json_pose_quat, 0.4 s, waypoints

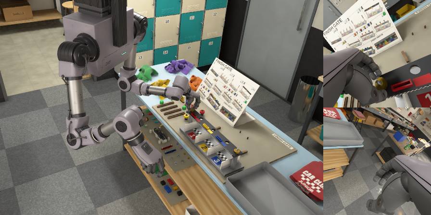R 481 -331 325, 0 0 -100, 100 0 0, 43, tips 15 18 124, 23 76 125, 5 76 125, -11 40 65, -27 38 59. L 349 349 169, 0 -1 -100, -31 -95 1, 33, tips 15 -23 124, 23 -70 125, 5 -70 126, -11 -40 66, -27 -37 59. Base. Camera 907 -1070 1203, -39 73 -57, 87 50 4
{"right": {"position": [0.481, -0.331, 0.325], "rotation": [0.001, 0.708, 0.706, -0.002], "gripper": 0.043, "thumb": [0.015, 0.018, 0.124], "index": [0.023, 0.076, 0.125], "middle": [0.005, 0.076, 0.125], "ring": [-0.011, 0.040, 0.065], "little": [-0.027, 0.038, 0.059]}, "left": {"position": [0.349, 0.349, 0.169], "rotation": [0.007, 0.987, -0.158, 0.001], "gripper": 0.033, "thumb": [0.015, -0.023, 0.124], "index": [0.023, -0.070, 0.125], "middle": [0.005, -0.070, 0.126], "ring": [-0.011, -0.040, 0.066], "little": [-0.027, -0.037, 0.059]}, "base": [0.000, 0.000, 0.000]}

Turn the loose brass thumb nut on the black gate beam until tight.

{"right": {"position": [0.481, -0.331, 0.324], "rotation": [0.000, 0.708, 0.707, -0.001], "gripper": 0.042, "ring": [-0.012, 0.040, 0.065]}, "left": {"position": [0.349, 0.349, 0.161], "rotation": [0.001, 1.000, -0.004, -0.002], "gripper": 0.032, "index": [0.022, -0.070, 0.125]}}
